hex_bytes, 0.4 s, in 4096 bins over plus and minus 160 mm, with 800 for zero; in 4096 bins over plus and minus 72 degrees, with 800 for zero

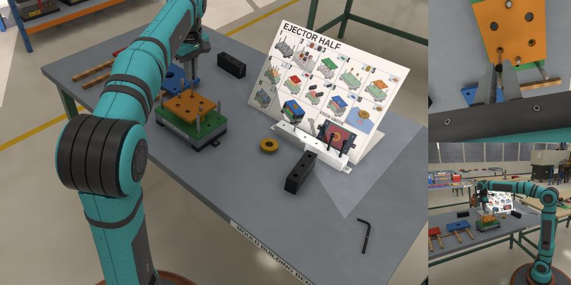R -65 614 939, 0 100 0, -70 0 -72, 10. Base. Camera 793, 0 69 72, 100 -1 0

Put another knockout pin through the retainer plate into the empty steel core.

7F28148468177FE800FF5800800800
